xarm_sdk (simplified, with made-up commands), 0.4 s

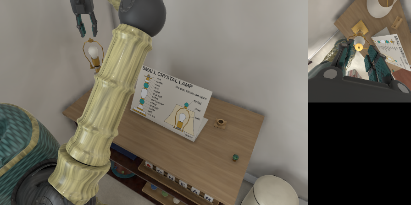R 630 204 493, -4 -2 -100, 59 -81 0, 41. Base. Camera 30 -544 943, 58 40 -71, 54 -84 -3
arm.set_servo_cartesian([630.3, 204.3, 492.6, -179.8, 2.6, 36.0])
arm.set_gripper_position(308)
base.move(0.0, 0.0, 0.0)

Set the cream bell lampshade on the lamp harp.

arm.set_servo_cartesian([694.4, 226.3, 492.2, -179.6, 2.0, 57.4])
arm.set_gripper_position(391)
base.move(0.0, 0.1, 0.0)
